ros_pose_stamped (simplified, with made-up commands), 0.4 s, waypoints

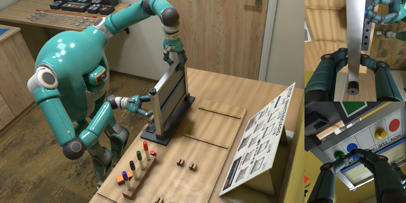R 511 -40 115, 99 15 5, -15 90 41, 6, tips 0 -13 145, 12 9 146, -12 11 147. L 563 79 267, 2 0 -100, -100 1 -2, 0, tips 0 7 141, 12 -9 143, -12 -8 143. Base. Camera 1059 -836 980, -44 62 -65, 87 48 -14
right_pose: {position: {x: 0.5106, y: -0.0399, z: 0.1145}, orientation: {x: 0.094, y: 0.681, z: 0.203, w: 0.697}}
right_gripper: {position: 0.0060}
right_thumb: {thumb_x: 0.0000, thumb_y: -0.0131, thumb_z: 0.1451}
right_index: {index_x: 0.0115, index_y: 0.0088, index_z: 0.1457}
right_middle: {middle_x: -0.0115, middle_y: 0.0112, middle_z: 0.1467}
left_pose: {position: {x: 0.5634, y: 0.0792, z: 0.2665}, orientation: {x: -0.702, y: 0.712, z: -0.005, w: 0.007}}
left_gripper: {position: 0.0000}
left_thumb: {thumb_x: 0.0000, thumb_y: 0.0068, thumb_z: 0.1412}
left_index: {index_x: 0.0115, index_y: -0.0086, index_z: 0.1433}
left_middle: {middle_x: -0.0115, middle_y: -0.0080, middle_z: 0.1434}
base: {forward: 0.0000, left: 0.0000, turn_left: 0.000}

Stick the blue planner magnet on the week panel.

right_pose: {position: {x: 0.5124, y: -0.0417, z: 0.1097}, orientation: {x: 0.111, y: 0.698, z: 0.185, w: 0.683}}
right_gripper: {position: 0.0000}
right_thumb: {thumb_x: 0.0000, thumb_y: -0.0035, thumb_z: 0.1409}
right_index: {index_x: 0.0115, index_y: 0.0030, index_z: 0.1436}
right_middle: {middle_x: -0.0115, middle_y: 0.0020, middle_z: 0.1433}
left_pose: {position: {x: 0.5637, y: 0.0798, z: 0.2585}, orientation: {x: -0.702, y: 0.713, z: 0.002, w: 0.004}}
left_thumb: {thumb_x: 0.0000, thumb_y: -0.0091, thumb_z: 0.1328}
left_index: {index_x: 0.0115, index_y: 0.0050, index_z: 0.1376}
left_middle: {middle_x: -0.0115, middle_y: 0.0061, middle_z: 0.1373}
base: {forward: 0.0001, left: 0.0000, turn_left: 0.000}
